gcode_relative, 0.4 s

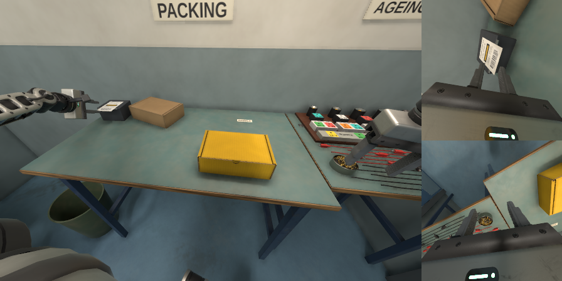R 450 -219 153, 17 4 -99, 0 100 4, 66. L 482 749 109, 82 29 -50, -47 -17 -87, 31. Base. Head 22 38. Camera 120 32 386, 73 29 -62, 37 -93 0

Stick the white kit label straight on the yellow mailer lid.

T2 G91 G1 X18.9 Y2.8 Z-20.3
